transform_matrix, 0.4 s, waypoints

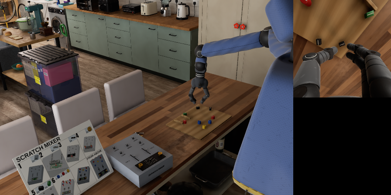R 831 -601 69, 3 3 -100, 86 51 4, 26, tips 0 -25 177, 15 23 178, -15 24 178. Base. Camera -265 1044 1087, 62 -64 -45, -73 -68 -5
matrix: -0.509 0.860 0.031 0.831 0.861 0.509 0.028 -0.601 0.009 0.041 -0.999 0.069; gripper: 0.026; thumb: 0.000 -0.025 0.177; index: 0.015 0.023 0.178; middle: -0.015 0.024 0.178
base: 0.000 0.000 0.000

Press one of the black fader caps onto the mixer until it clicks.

matrix: -0.511 0.860 0.012 0.829 0.860 0.510 0.013 -0.601 0.005 0.017 -1.000 0.062; thumb: 0.000 -0.026 0.177
base: 0.000 0.000 0.001
